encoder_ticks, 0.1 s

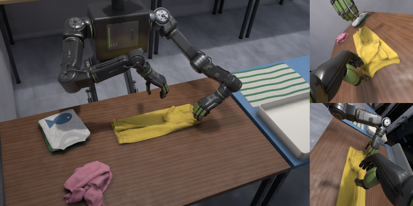R joints 77 19 -69 106 75 -75 12, 409 67 161, -2 -4 -100, 32 95 -5, 40, tips 15 19 124, 21 74 125, 4 74 125, -13 75 122, -28 77 110. L joints 45 32 -15 67 81 -104 -77, 515 272 51, 0 -12 -99, 0 99 -12, 36, tips 15 -21 124, 21 -72 125, 4 -72 125, -12 -73 122, -28 -75 109. Torso joints 335. Base. Camera 1447 -396 1138, -67 30 -68, 36 93 6
2923,2261,1259,3251,2904,1192,2183,40,15,19,124,21,74,125,4,74,125,-13,75,122,-28,77,110,2564,2417,1879,2814,2968,870,1170,36,15,-21,124,21,-72,125,4,-72,125,-12,-73,122,-28,-75,109,335,0,0,2048

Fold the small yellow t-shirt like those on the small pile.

2915,2197,1242,3198,2882,1212,2169,39,15,20,124,21,74,125,4,74,125,-13,74,122,-28,76,110,2564,2417,1879,2815,2968,870,1170,36,15,-21,124,21,-72,125,4,-72,125,-12,-73,122,-27,-75,109,335,0,0,2048
